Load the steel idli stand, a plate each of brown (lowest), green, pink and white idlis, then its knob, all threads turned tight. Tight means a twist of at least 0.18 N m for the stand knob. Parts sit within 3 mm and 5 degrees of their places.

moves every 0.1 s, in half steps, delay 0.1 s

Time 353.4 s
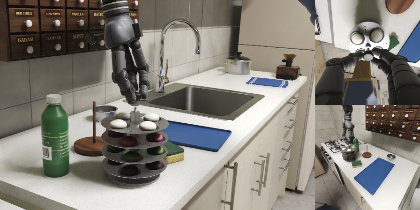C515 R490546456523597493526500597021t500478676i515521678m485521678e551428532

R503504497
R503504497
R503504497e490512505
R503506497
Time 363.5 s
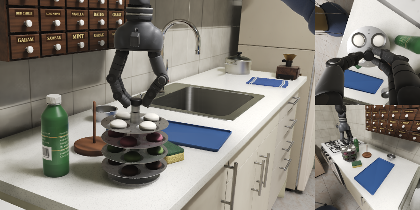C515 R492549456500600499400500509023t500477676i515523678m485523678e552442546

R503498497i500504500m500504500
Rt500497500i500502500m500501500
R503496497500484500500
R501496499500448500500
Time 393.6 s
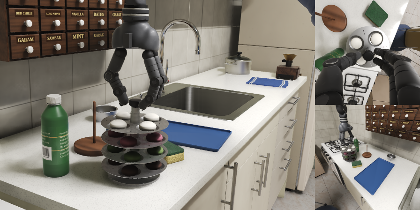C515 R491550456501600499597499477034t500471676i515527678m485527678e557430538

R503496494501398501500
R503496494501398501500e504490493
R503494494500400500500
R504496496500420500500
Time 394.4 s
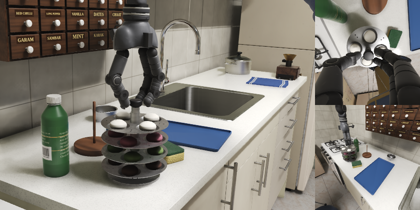C515 R491549456500600499572500569034t500471676i515527678m485527678e559425535

hold
Rt500505500i500496500m500495500
hold
Rt500505500m500495500
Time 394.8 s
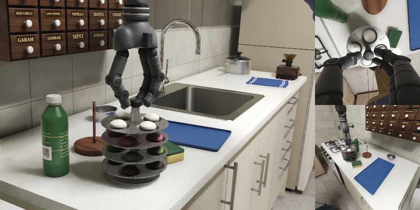C515 R491549455500600500572500569029t500474676i515525678m485525678e558424534

Rt500505500i500496500m500495500
Rt500505500i500496500m500495500
Rt500499500m500499500
Rt500505498i500497499m500495498
Rt500517493i500488496m500486495
Rt500528487i500480492m500478491
Rt500531485i500478491m500476490
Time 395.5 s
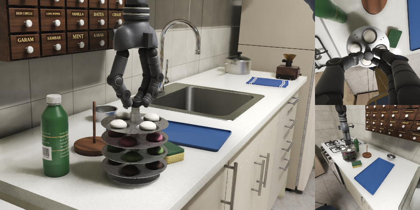C515 R491549456500600500572500569020t500478676i515521678m485520678e558425534

R503500497i500478491m500475490e493516510
R503506497e487526518
R503510497500520500500t500526488i500480492m500478491e479542527
R501510499500558500500t500529486i500478491m500475490e479542527
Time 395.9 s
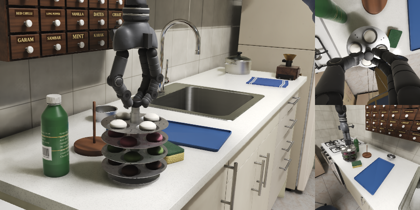C515 R491550455500600500572500569017t500480676i515520677m485520678e557426535

R500510500500586500500e486536522
R503510500500596500500t500529485m500476490e491526516
R503510500500598500500e492524515
R503510500501598499500e492522515
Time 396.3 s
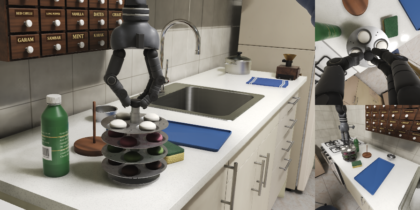C515 R491550456500600500597500525017t500480676i515520677m485520678e555432539

R503510500501600499500e491524513
R503510500500598500500e492524515
R504510498500578500500e495520514
R504510498500540500500
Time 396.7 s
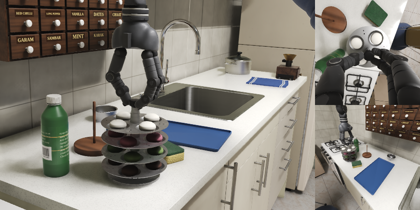C515 R491550456500600499590499457017t500480675i515520677m485520678e554435541

hold
hold
R504510498501538499500
R504510498501574499500e492518509
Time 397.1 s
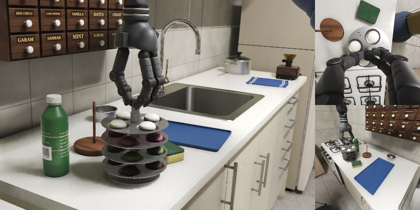C515 R491550457500600499581499442017t500480675i515520677m485520678e554435542

R504510498501592499500e492522512
R506510497500588500500e494522513
R506510497501558501500e495516509
hold
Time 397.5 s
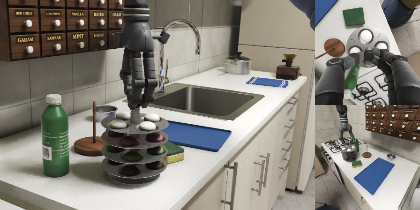C515 R491550457500600499538499408017t500480675i515520677m485520678e554437543

R503510497501506499500
hold
hold
R504510498500528500500
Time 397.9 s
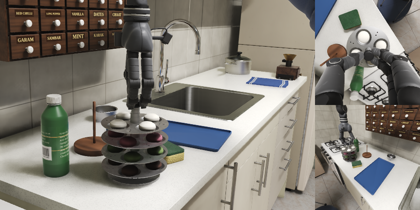C515 R491550457500600499529499404017t500480675i515520677m485520678e554438543

R506510497500554500500
R506510497501566499500e492518509
R506510497501562499500e490518508
R504510496501542499500e493514507
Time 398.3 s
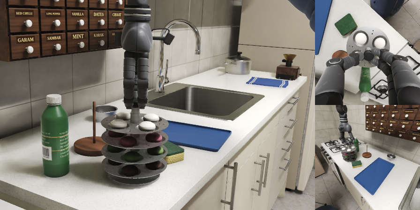C515 R491550457500600499501499400017t500480675i515519677m485520678e554439544

hold
hold
hold
R503504497t500515494i500489496m500487496
R503498497t500501500i500499500m500499500
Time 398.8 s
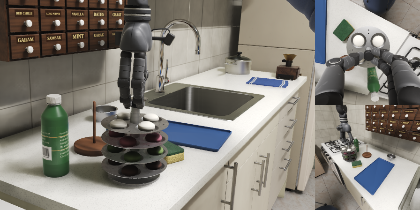C515 R491550457500600499485499401017t500480675i515519677m485520678e553439544

Rt500499500i500501500m500501500
Rt500498500i500503500m500502500
Rt500497500i500504500m500503500
R503496497t500492500i500509500m500509500
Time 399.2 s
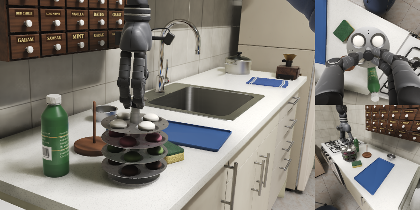C515 R492550457501600499484499401022t500477676i515520677m485522678e553439544

R503484497t500482500i500521501m500519500
R504468498i500518501
R510440498501502501500i500511501m500510500e523482505
R521420498t500496500i500503500m500503500
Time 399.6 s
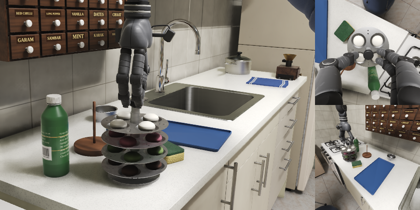C515 R492547457501600499483499401054t500462676i515538678m485538678e555437544

R547422496
R566438495
R566458495e550476513
R551472495e545470503
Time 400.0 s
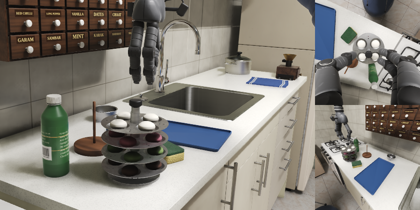C515 R500532457499600499483499402060t500458676i515540678m485541678e564431545

R528486496e528478499
hold
hold
hold
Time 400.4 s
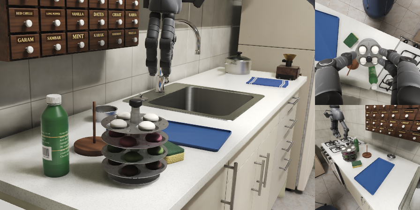C515 R507529456500600500483500402060t500458676i515540678m485541678e570426545

hold
R504496496
hold
hold
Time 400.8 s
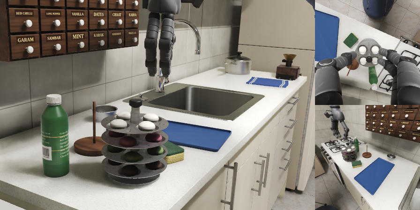C515 R507529456500600500483500402060t500458676i515540678m485541678e570426545

hold
hold
hold
hold
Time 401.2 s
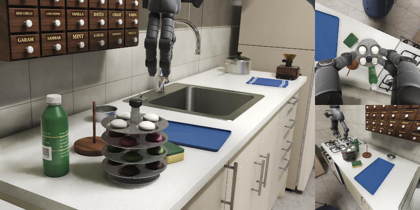C515 R507529456500600500483500402060t500458676i515540678m485541678e570426545

hold
hold
hold
hold
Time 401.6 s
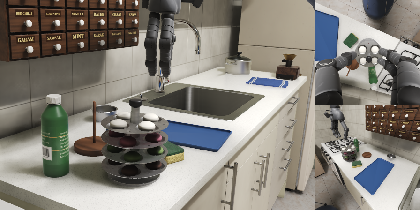C515 R507529456500600500483500402060t500458676i515540678m485541678e570426545

done
